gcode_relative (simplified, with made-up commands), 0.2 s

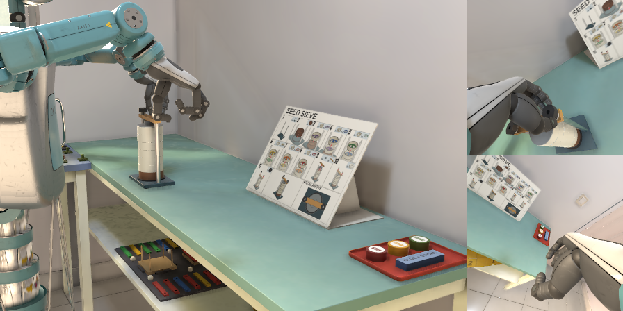R 411 -400 1099, 0 0 -100, 100 1 0, 21, tips 16 21 106, 17 72 107, 6 44 74. L 441 361 1025, -1 0 -100, -83 -56 1, 25, tips 15 -27 124, 24 -67 126, 6 -67 125. Base. Camera 250 -1493 1273, 24 95 -21, 97 -24 0

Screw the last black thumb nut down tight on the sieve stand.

T1 G91 G1 X0.0 Y0.0 Z0.0 A0.0 B0.0 C0.0 S21.9
T2 G91 G1 X0.0 Y0.0 Z0.0 A0.2 B0.1 C-21.0 S10.1
